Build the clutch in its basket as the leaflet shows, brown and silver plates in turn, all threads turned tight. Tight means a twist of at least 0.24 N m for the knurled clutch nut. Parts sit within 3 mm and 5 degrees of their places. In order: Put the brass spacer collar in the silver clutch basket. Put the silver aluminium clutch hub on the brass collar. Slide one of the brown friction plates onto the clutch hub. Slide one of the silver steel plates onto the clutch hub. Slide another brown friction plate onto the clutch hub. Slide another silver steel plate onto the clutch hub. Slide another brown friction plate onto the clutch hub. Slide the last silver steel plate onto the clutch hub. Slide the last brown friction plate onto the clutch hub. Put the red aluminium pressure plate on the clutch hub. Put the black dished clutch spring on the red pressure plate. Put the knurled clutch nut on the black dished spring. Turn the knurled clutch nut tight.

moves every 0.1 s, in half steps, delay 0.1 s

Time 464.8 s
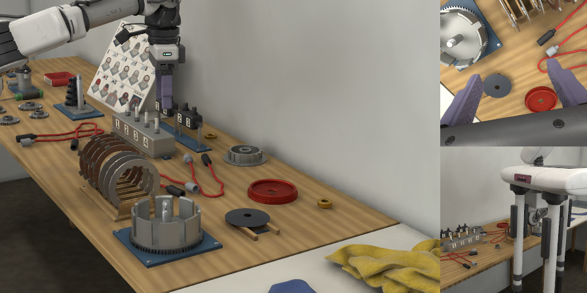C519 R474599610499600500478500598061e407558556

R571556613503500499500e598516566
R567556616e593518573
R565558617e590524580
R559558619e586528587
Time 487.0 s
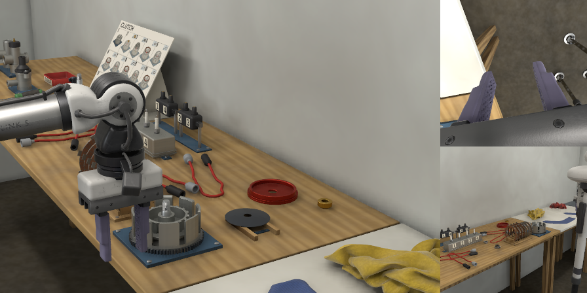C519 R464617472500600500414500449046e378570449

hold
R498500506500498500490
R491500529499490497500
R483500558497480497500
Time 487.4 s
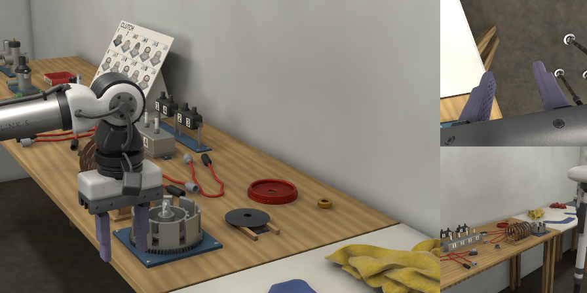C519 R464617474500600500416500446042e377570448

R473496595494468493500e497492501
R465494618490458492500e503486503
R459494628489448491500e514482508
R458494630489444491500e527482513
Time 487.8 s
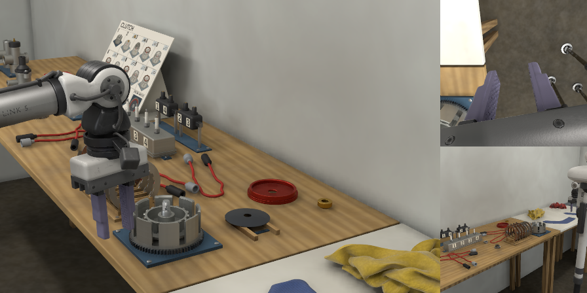C519 R457616496506600495433500425036e378568449

R458494630486440492500e538478518
R458494630484438491500e552478525
R457496627481436493500e565474533
R458496625481434494500e575468543
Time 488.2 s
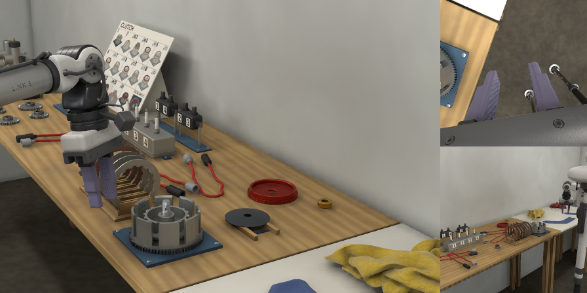C519 R449615522516598488470494405036e388563454

R457498623478434495500e586462559
R457498623476434497500e594458572
R456500620473432498500e599456592
R456500620472432500500e610476607
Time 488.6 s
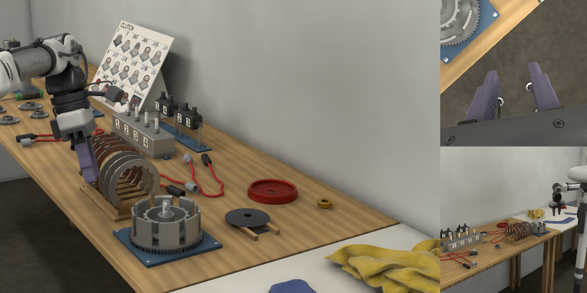C519 R440615546526595481516477404036e406555469

R456502620470434501500e618492623
R456504620470436501500e606486644
R454506619467436502500e584470661
R454506619464436503500e563468674
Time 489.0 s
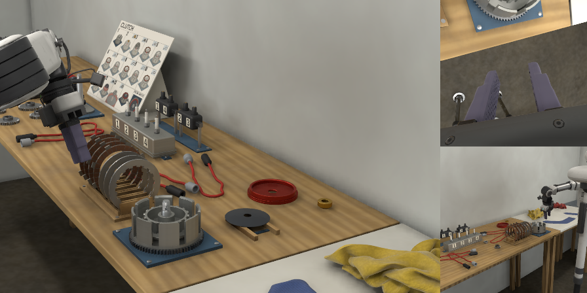C519 R431616571536590475555458428036e427551497

R452508619464438505500e548476681
R453512621463440507500e531488685
R452514623461442506500
R452518623461444506500
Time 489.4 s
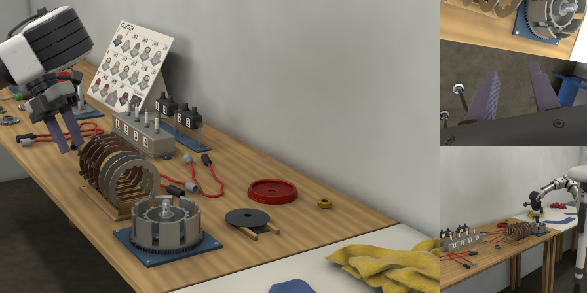C519 R422617592544585469577447465036e434547525

R451522622460446508500
R452530623462448508500e467520666
R455540622462452508500e454524656
R463548619464458509500e452540640
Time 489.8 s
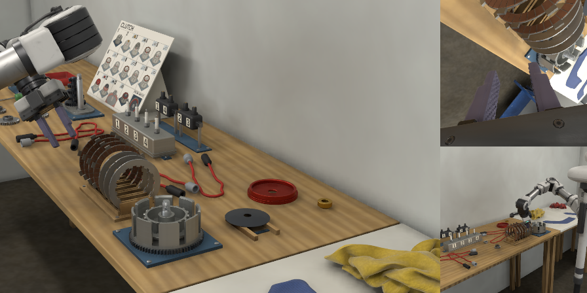C519 R412623620553576463585449516036e429552569

R477562601468464509500e461558614
R495570578474470507500e464546585
R511570543481476505500e477536551
R520558519486484503500e493528523
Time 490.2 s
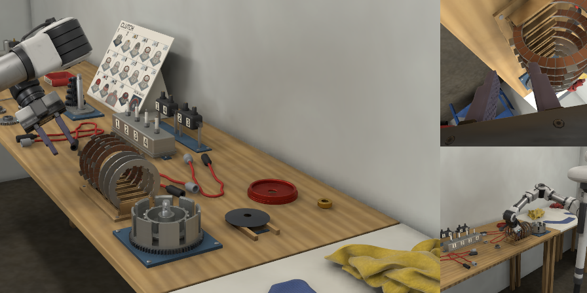C519 R409636636558571460580459543036e421562588

R517536505494490504500
R508514501499496502500
hold
hold
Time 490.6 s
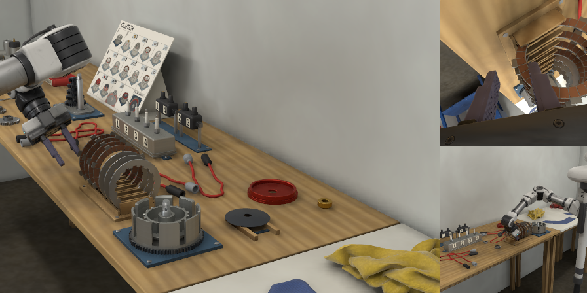C519 R412641636558571460579462548036e421565589

hold
R515512495
R528522490501500498500
R535530484
R528530483503500499500
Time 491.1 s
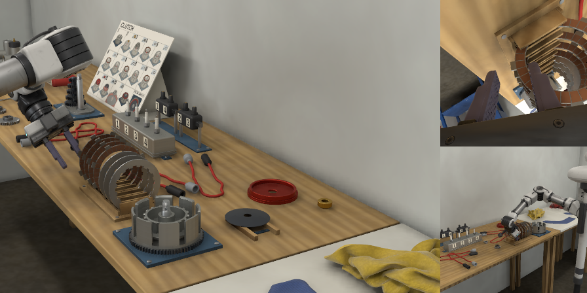C519 R415644635559570460579461548036e423566587

R523526486
R517518490500500500475
R510510496500500500500
hold
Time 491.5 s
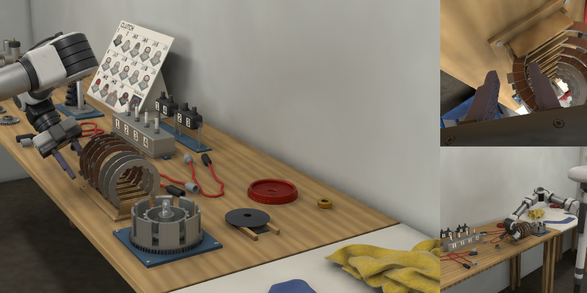C519 R420648632559570461579461547036e425568585

hold
hold
hold
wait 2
R500472500e495476496
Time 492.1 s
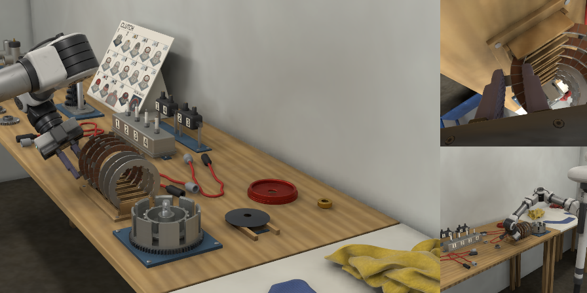C519 R420649632559571461579460547021e426568584

R502440501501500498500
R509404504508502497500
R516386509516508493500e498432462
R529376518530514490500e495424455
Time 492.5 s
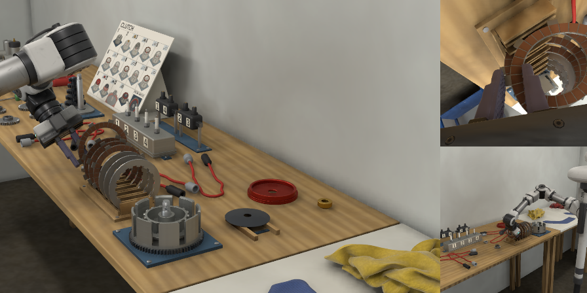C519 R421635633559571463579458545021e425557579

R537380526540520486500e494428450
R549396522547522485500e502446441
R558414511549522485500e521478431
R569442485550524488500e535494413
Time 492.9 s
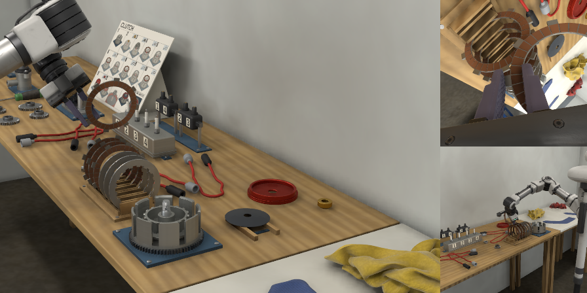C519 R429612637562575475579441520021e426547568

R574468461553524491500e545514393
R574494435558526491500e551530368
R572510419561528492500
R567524409564530496500
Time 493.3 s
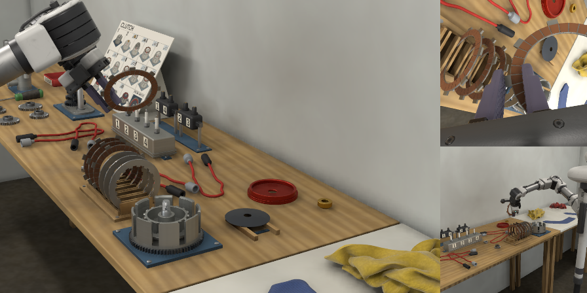C519 R443607628564577494575436482021e436551543

R560534406565530498500
R554540403565530500500
R550544404564530502500
R548550403561528505500
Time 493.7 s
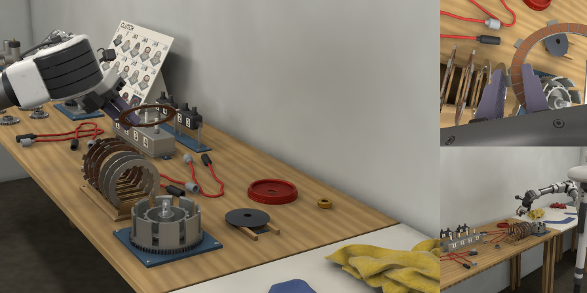C519 R456614609566574515566453441021e437565508

R544556401558524506500e447606332
R544562401553522508500e427608343
R539566408548520509500
R530562430536514506500
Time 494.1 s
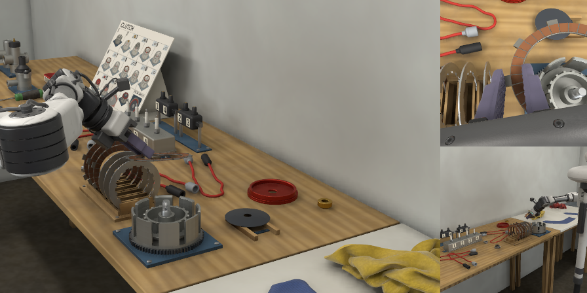C519 R465626589566568532555485418021e424587477

R521552454525510503500
R511532478512506503500
R504514491
R501502498500500500500
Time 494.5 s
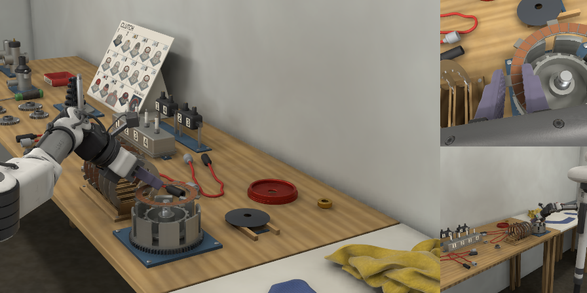C519 R468635581566564538550500413021e416597469

hold
hold
R498516499500498500500
R494532498
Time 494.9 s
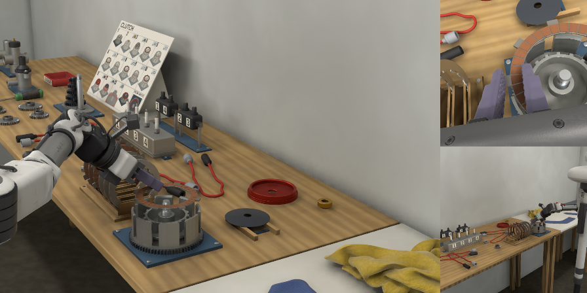C519 R468635581566564538550500414021e416597469

R494536498
R498526499500500500510
R500514500
hold
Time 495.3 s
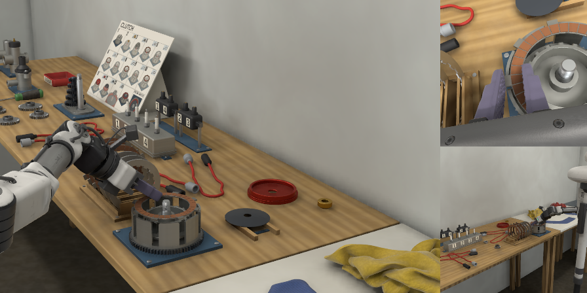C519 R468642581566564539551500414021e415601468

R500500500
hold
hold
hold
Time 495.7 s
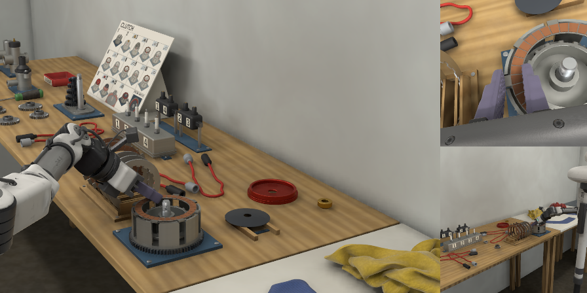C519 R468642581566564539551500414028e415601468

hold
hold
hold
R493488497504502506500
R485474494508506516500
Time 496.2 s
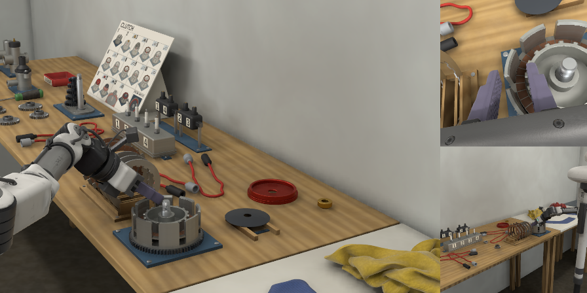C519 R467641580565565539551501414031e415601468

R479468494518516535500
R477470497527524552500
R478474502530532564500
R476478505530534570500
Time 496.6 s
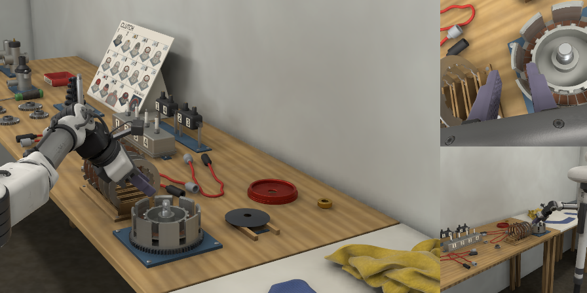C519 R463635580549577542531529410031e414599467

R475482509525536573500
R474486511522538574500
R475490514516540573500
R475494514511542574500
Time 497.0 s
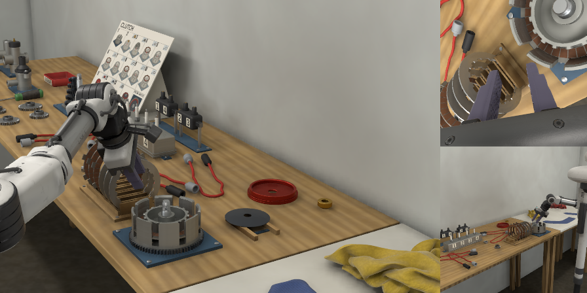C519 R458632582519587546486548414031e418601472

R474498516508542572500
R476502516505542573500e523508529
R477506514499542573500e522502526
R478508511494542573500e521506528
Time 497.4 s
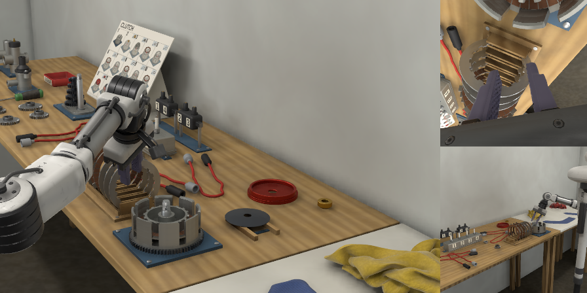C519 R453631585487587547440531426031e423602478

R477512510490540573500e519512527
R478514506489538571500e514514523
R481512505487530559500e511512520
R486508503489522543500e507510514
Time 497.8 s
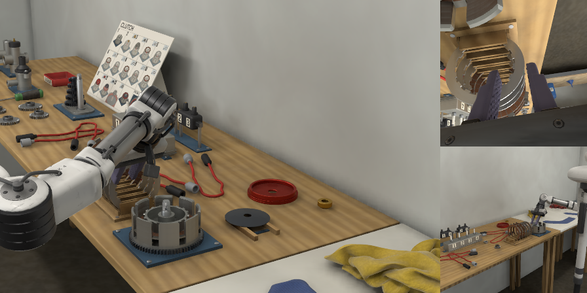C519 R448634586460578548417491445031e426605482

R492502503493510523500e505504509
R497502501
R498500499499500502500
hold
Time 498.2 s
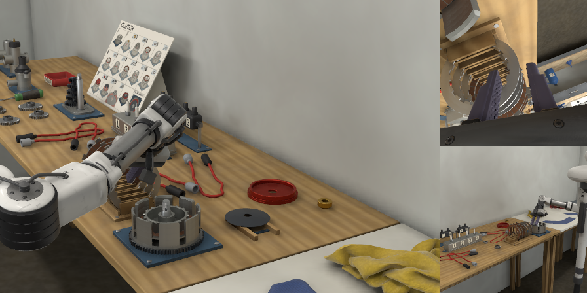C519 R447634587454575547416480449031e427606484

hold
hold
R489520517499500497500
R478538532499502497500
R473542534
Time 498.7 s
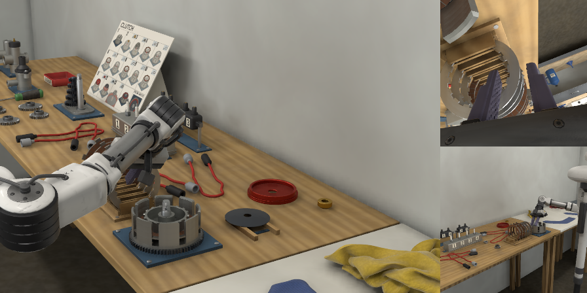C519 R445638590455576547416481450031e427608485

R479532524500500500477e501512507
R488520513
R498508506
hold
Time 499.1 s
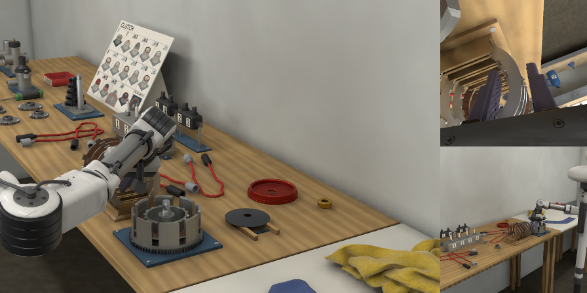C519 R442643593455576547416481450024e428609486

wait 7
R501498498
hold
hold
R500500500
hold
R500488500
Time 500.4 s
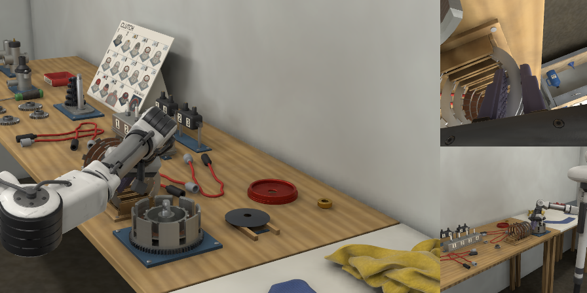C519 R443642593454576547416480450017e428609486

R498464499
R502448494503498493500
R511446489506492481500e499470487
R524456477511482463500e493468480
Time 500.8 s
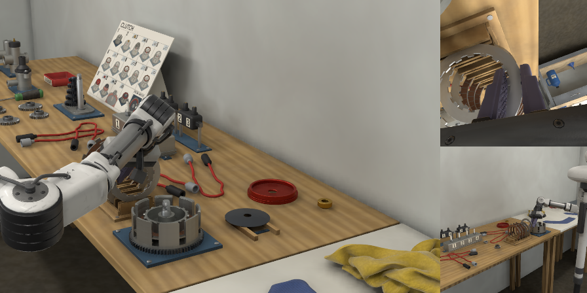C519 R443634592458577547416486448017e428605485

R538466466514470445500e484474470
R548478457514464434500e475486462
R551488454509462430500e470492458
R551494454505460429500e470494462
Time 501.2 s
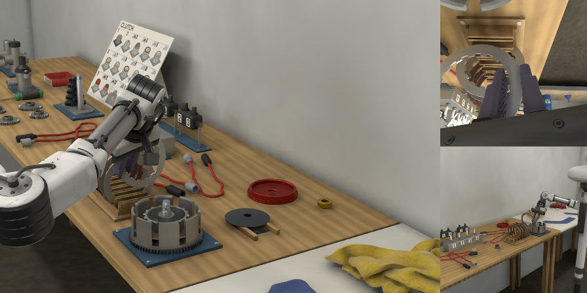C519 R452629584482586547433524430017e424601478

R548498455501460427500e463500457
R548502457499458428500e461506458
R548504457494458429500e461506463
R548506457489460431500e459506462
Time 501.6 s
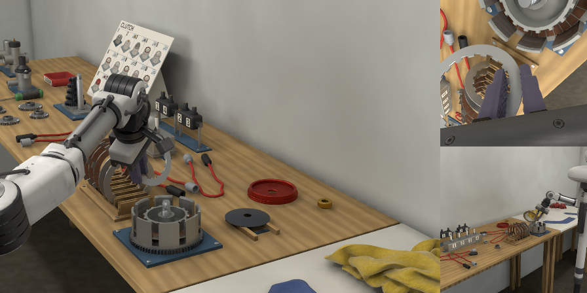C519 R462629575512588546475547416017e417602470

R548504457485460429500e457506463
R546506456483460430500e452508463
R547508454478462431500e449508462
R549512453474466431500
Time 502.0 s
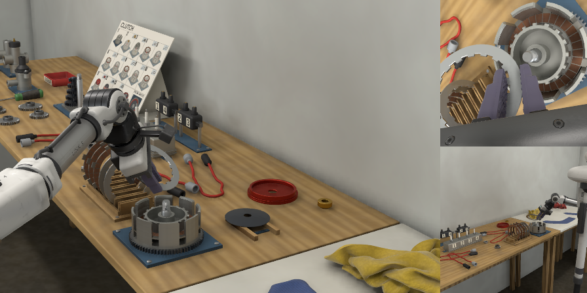C519 R472631566541580543521538410017e407603462

R550514451471468432500
R543518457472472441500
R534520464476478453500
R522518479484486470500
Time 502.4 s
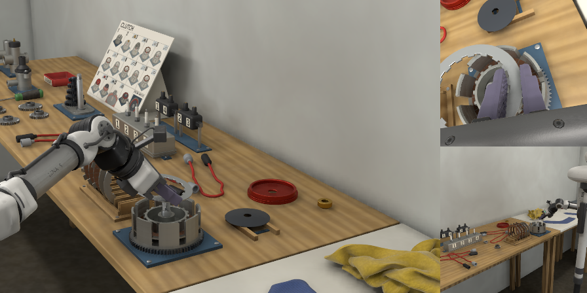C519 R480635557563567540549506413017e398606457

R511510489493494486500
hold
hold
hold
R500514500503500497500
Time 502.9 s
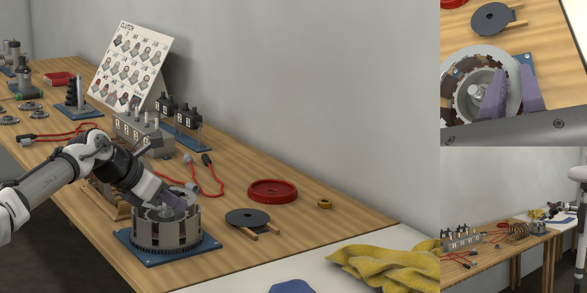C519 R482636556566564539551499414017e396607456

R500528500505500493500
R500532500
R499524502503500499510
R500514500
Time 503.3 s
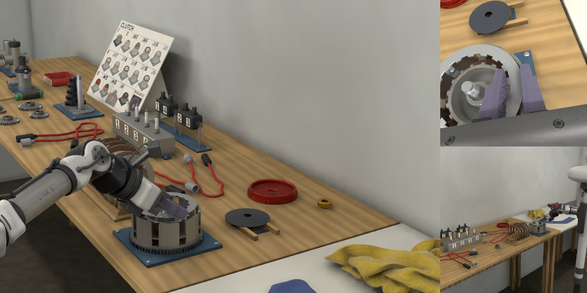C519 R482641556568561541551500414017e394613456

hold
hold
hold
hold
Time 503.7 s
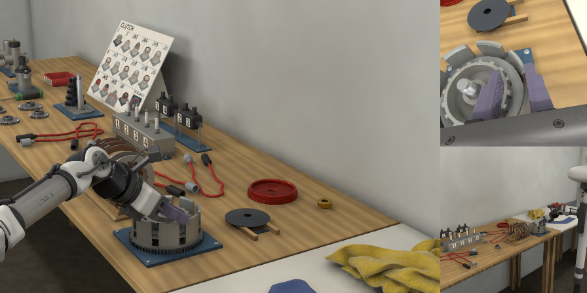C519 R482642556568561541551500414027e393613456

R486474498494498498500
R471444501488496497508
R461414517476492495500
R458400541465488495500
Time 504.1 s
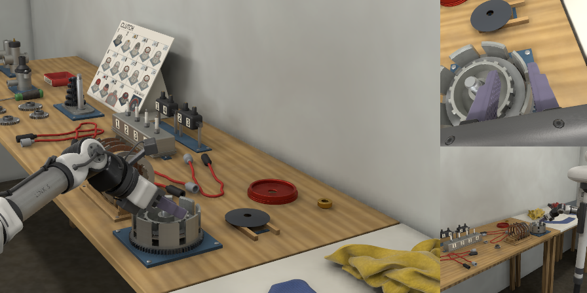C519 R478635556568562539553495415035e396604455

R457402569455484493500
R456414588449482492500e613362582
R451432601444480495500
R446448608441478496500
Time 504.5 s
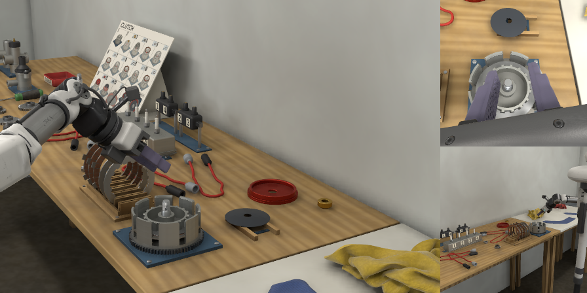C519 R470616570568569526561467428035e417576470

R439466609441476498500
R434480609440476499500e580414675
R427496606439474501500e570450686
R421508606438474503500e551462693
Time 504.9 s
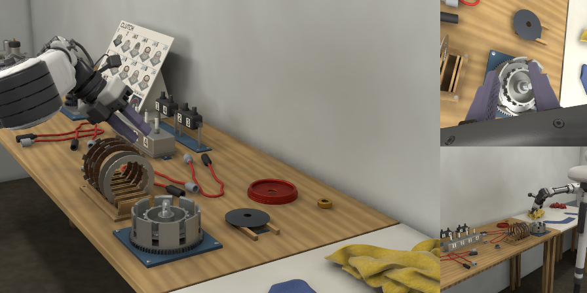C519 R457609592566575506570442459035e433558504

R415518599439472508500
R410528595441474508500
R408540590442474511500e492486686
R406550587444474512500e479500681
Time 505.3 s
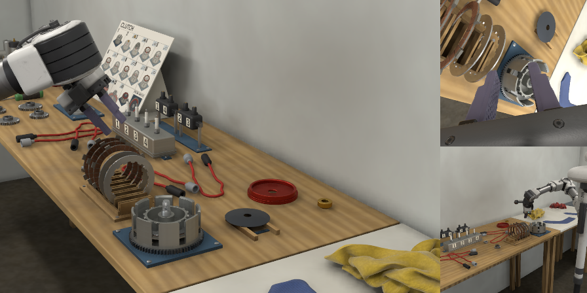C519 R440613612564576486577436499035e436552543

R408560579447476513500e471522667
R409572571451478515500e466542654
R423584557457480515500e461542629
R440590541464484514500e454524604
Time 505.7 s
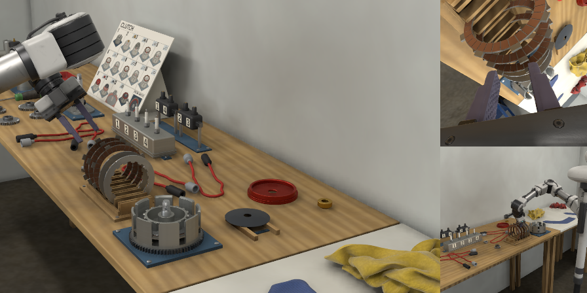C519 R421626627560573468579449534035e429558574

R471580518475488509500e470522563
R497562503484492507500e490526530
R506538496493496506500
hold
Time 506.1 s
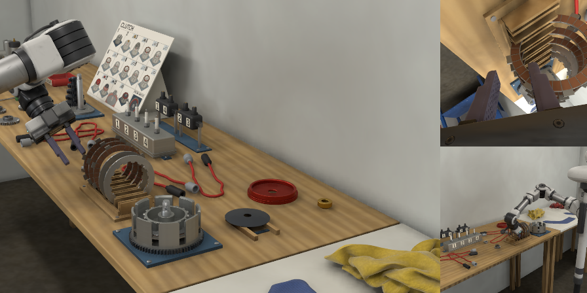C519 R416641631559570460579461547035e425563583

hold
hold
R519518490500500500500
R534536479
